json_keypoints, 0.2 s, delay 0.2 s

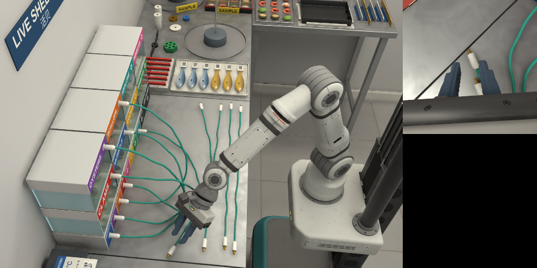R 542 340 71, 43 47 -77, 75 -66 1, 27. Base. Camera 423 950 1181, 6 -68 -73, -99 -10 1
{"arm": {"points": [490.9, 283.4, 163.8, 524.4, 355.5, 71.0, 559.6, 324.5, 71.4]}, "base": [0.0, 0.0, 0.000]}

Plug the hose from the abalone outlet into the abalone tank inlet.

{"arm": {"points": [502.8, 288.8, 150.1, 536.9, 361.1, 57.5, 572.0, 330.0, 58.1]}}
